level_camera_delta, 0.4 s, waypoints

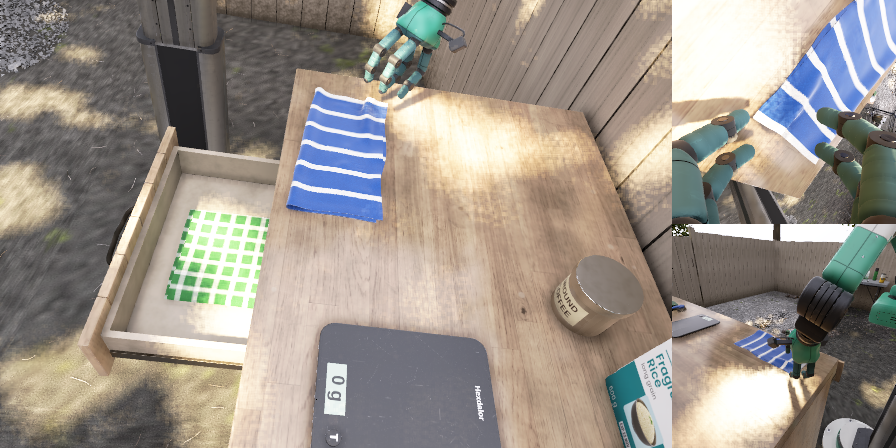R 170 518 746, -39 85 -35, -62 -52 -59, 59, tips 19 -38 146, 18 37 147, -18 37 147, -18 -37 147. Camera 863, 11 78 61, 99 -14 0

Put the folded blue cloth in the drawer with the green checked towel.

R500475485514479492545t500478500i500523500m500523500r500477500
